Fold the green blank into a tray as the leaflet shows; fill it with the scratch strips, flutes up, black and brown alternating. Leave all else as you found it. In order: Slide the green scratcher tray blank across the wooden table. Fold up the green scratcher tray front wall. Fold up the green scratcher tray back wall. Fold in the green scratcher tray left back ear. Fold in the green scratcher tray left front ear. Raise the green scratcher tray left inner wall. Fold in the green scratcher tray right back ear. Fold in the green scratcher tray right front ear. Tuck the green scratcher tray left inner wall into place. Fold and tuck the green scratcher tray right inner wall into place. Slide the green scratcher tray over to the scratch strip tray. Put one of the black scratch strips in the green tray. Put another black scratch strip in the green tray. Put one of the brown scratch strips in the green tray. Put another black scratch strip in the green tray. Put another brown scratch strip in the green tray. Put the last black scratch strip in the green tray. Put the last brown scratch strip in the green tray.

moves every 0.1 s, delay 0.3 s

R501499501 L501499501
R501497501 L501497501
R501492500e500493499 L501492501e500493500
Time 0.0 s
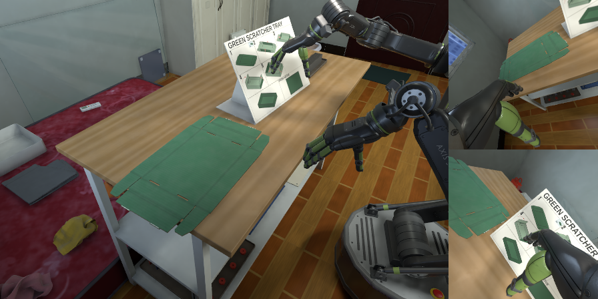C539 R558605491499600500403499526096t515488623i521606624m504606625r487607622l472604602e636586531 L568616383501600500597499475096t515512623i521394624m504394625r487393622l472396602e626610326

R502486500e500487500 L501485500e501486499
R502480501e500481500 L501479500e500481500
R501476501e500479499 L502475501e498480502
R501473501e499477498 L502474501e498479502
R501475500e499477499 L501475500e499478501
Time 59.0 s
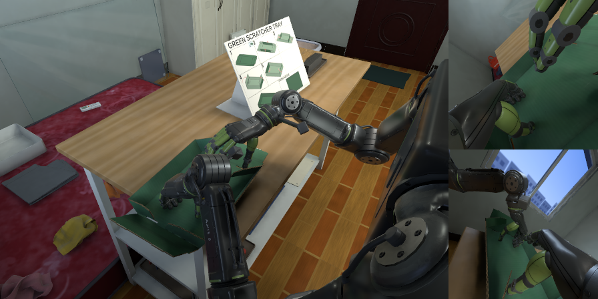C539 R505625399459588476424453456096t514489623i521606624m504606626r487607622l472605602e609629419 L481645373500600499577499436056t515488624i521416625m504418625r487418622l472415609e514630292

R520503537494493498500 Lm500495501
R523505537493493498500
R519504532494494498500
R514503525496495498500 Li500501500
R508502514498497498500
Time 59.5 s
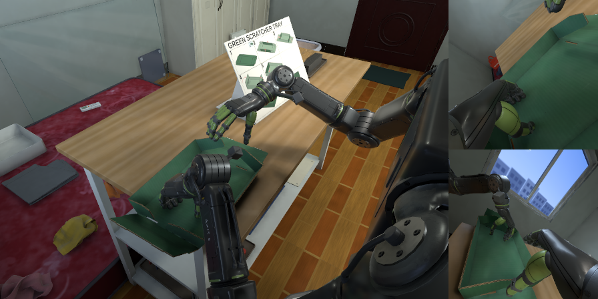C539 R508621418464587467426452453096t515488623i521606624m504606626r487607622l472605602e606622428 L480645374500600499577499436055t515488624i521418625m504418625r487418622l472415609e514630292

R503500505 Li500502500
hold
hold
hold
hold
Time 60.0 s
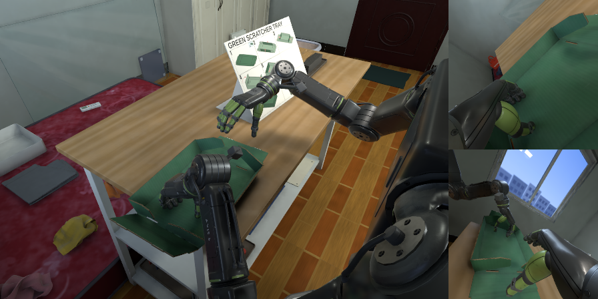C539 R513622428469586460428451451096t515488623i521606624m504606626r487607622l472605602e607618432 L480646374500600499577499436055t515488624i521418625m504418625r487418622l472415609e514630292

Lm500494502
R499500499
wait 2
Li499503500
Rt507504502i501503499m500501500
Rt537527501i502511495m500510498r500504499
Rt558557487i504526485m500523494r499515494l497504497
Rt551583467i505531477m500537484r497523489l493509494 Li500502500
Rt512589453i504524481m500532483r496526484l490514488
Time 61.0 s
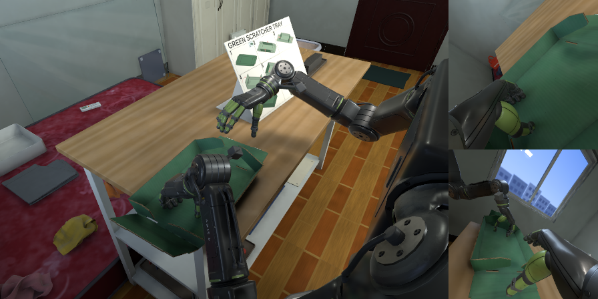C539 R513623427469586460428451451096t516488623i521607624m504606626r487607622l472605602e607618432 L480646374500600499577499436055t515488624i521418625m504418625r487418622l472415609e514630292

Rt484565462i502513488m500523484r496523482l491514486
Rm500511490r498514488 Lm501494502
Rt488511493i500502497m500506494r499508492
Rt494504498i500500499
R500505499i500502497r500502498 Li500502500
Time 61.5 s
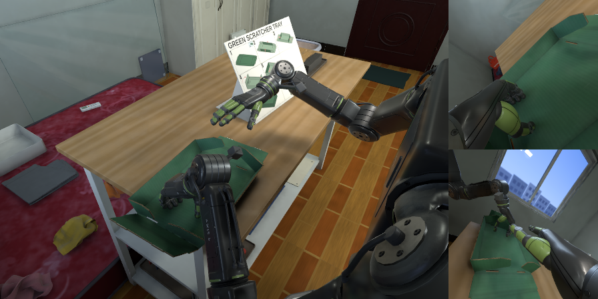C539 R513622427469586460428451451037t570591583i526637604m504648608r483636606l463617593e607618432 L480646374500600499577499436055t515488624i521418625m504418625r487418622l472415609e514630292

R500513500i500504495
R501522500500501500500 Li501502500
R501531500500502500500t500501499
R501536500500503500500
R501537500 Lm500494502
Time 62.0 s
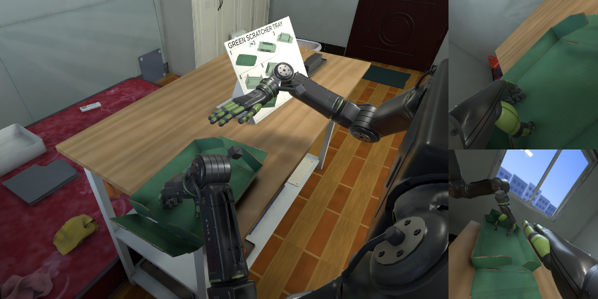C539 R513625427469586460428451451030t556603575i526642599m504654602r482645597l461620589e607619431 L480646373500600499577499436054t515488624i521418625m504418625r487418622l472415609e514630292

R501530500500501500500
R501521500500501500500t501500500
R500516499 Li499500501
R498514498500499500500
R497515497 Li499500500m499494501
